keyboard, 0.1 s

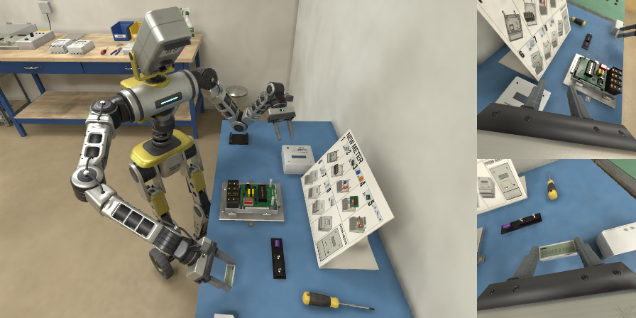R -32 782 422, 76 64 -11, -14 -1 -99, 69. L 193 675 967, 18 65 -74, -97 0 -24, 44. Base. Camera 1737, 0 64 77, 100 0 0

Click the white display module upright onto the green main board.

R> d6 r9 w18 x10
